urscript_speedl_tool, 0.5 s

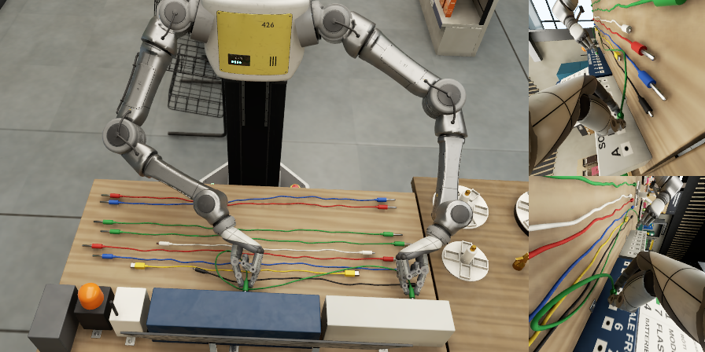R -19 1196 641, -3 56 -83, 100 0 -4, 1, tips 16 38 134, 17 63 136, 7 48 68, -11 47 60. L 422 1195 624, -3 56 -83, 100 0 -4, 2, tips 16 -37 135, 18 -62 136, 7 -48 68, -11 -47 60. Base. Camera 1246, 2 76 65, 100 -3 0

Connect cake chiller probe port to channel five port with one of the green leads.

speedl(in_tool([-0.010, 0.001, 0.014, 0.00, 0.00, 0.00]), a=5) # right
rq_move(255) # right
set_thumb([0.000, 0.000, 0.000]) # right
set_index([0.000, 0.000, 0.000]) # right
set_middle([0.000, 0.000, 0.000]) # right
set_ring([0.000, 0.000, 0.000]) # right
speedl(in_tool([-0.008, 0.000, 0.014, 0.00, 0.00, 0.00]), a=5) # left
rq_move(255) # left
set_thumb([0.000, 0.000, 0.000]) # left
set_index([0.000, 0.000, 0.000]) # left
set_middle([0.000, 0.000, 0.000]) # left
set_ring([0.000, 0.000, 0.000]) # left
set_base([0.000, 0.000, 0.000])
